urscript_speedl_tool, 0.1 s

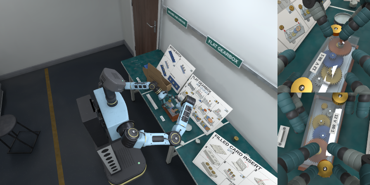R 264 1156 786, -26 91 32, 78 0 62, 9, tips 19 -13 130, 19 12 129, -19 20 132, -19 -15 131. L 224 1170 847, 66 53 -53, -63 1 -78, 75, tips 19 45 131, 19 -46 131, -19 -41 132, -19 39 132. Base. Camera 1259, -3 76 64, 100 4 0

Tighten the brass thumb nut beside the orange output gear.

speedl(in_tool([-0.002, 0.005, -0.001, -0.22, -0.02, 0.41]), a=5) # right
rq_move(255) # right
set_thumb([0.000, 0.074, -0.050]) # right
set_index([0.000, -0.100, -0.083]) # right
set_middle([0.000, -0.098, -0.086]) # right
set_ring([0.000, 0.101, -0.085]) # right
speedl(in_tool([0.001, 0.001, 0.002, 0.00, 0.00, 0.00]), a=5) # left
rq_move(84) # left
set_thumb([0.000, 0.000, 0.000]) # left
set_index([0.000, 0.000, 0.000]) # left
set_middle([0.000, 0.000, 0.000]) # left
set_ring([0.000, 0.000, 0.000]) # left
set_base([0.000, 0.000, 0.00])
